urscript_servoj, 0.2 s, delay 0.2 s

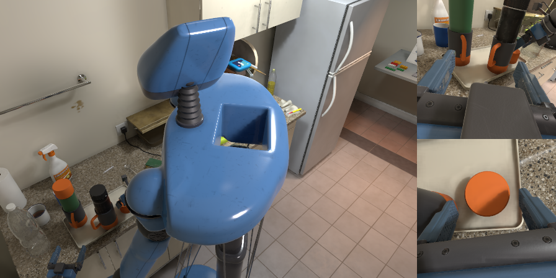R joints -16 -16 112 -27 -76 -127, 430 -219 948, 45 -33 -83, -58 -82 0, 94. L joints 16 17 55 88 -96 -108, 534 113 1021, 17 -99 0, -99 -17 0, 94. Torso joints 827. Base. Camera -125 657 2167, 12 -75 -65, -99 -15 0
servoj([-0.2709, -0.2717, 1.9633, -0.4665, -1.3198, -2.2231]) # right
rq_move(0) # right
servoj([0.2750, 0.3000, 0.9563, 1.5378, -1.6705, -1.8890]) # left
rq_move(1) # left
set_torso([0.827])
set_base([0.000, 0.000, 0.0000])

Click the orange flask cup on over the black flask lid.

servoj([-0.2218, -0.2328, 1.8054, -0.4671, -1.1904, -2.2122]) # right
servoj([0.2752, 0.2994, 0.9574, 1.5380, -1.6708, -1.8887]) # left
set_base([0.000, 0.000, 0.0002])
